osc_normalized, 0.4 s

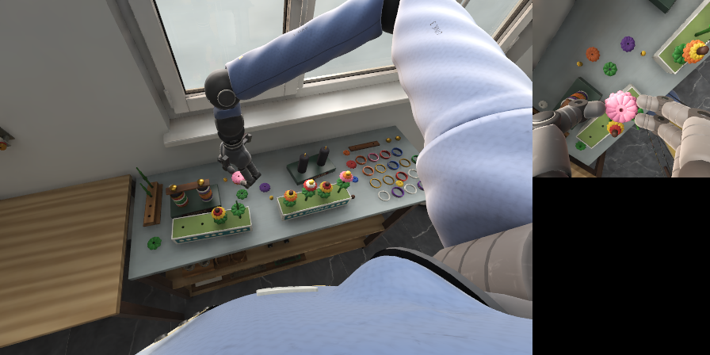R 605 -46 980, 1 0 -100, -79 -62 -1, 44, tips 0 -35 159, 15 32 160, -15 32 160. Base. Head -15 55. Camera 127 -23 1651, 55 -15 -82, -26 -97 0

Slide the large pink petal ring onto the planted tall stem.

[-0.348, 0.228, -0.040, -0.001, 0.009, -0.325, 0.45, 0.000, 0.000, 0.000, 0.000, 0.000, 0.000, 0.000, 0.000, 0.000, 0.000, 0.000, 0.000, 0.000, 0.000]
